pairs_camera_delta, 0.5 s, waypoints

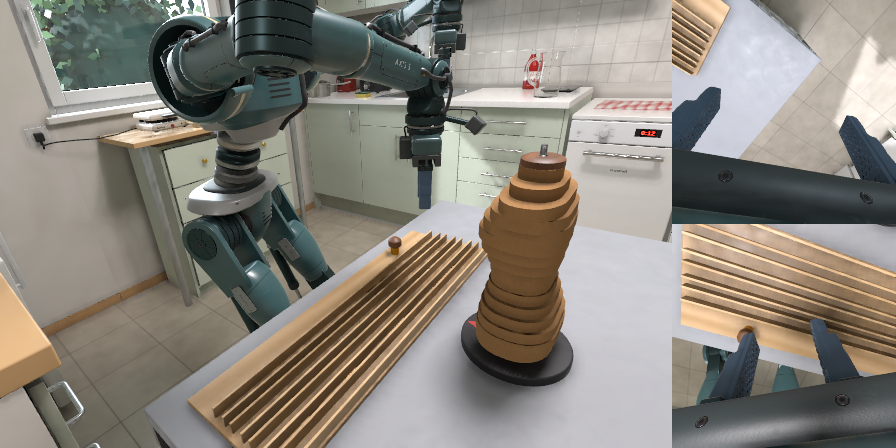R 166 -52 703, 8 91 41, -16 42 -90, 49. L 267 -342 922, 8 91 41, 28 -42 86, 110. Base. Camera 433, -8 -91 -41

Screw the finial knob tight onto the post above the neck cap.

R: position x=-34 y=+53 z=+122 rotation rx=-2.6 ry=-32.6 rz=-14.6 grip=-3 | L: position x=+0 y=+0 z=+0 | base forward=+0 left=+0 turn_left=+0.0
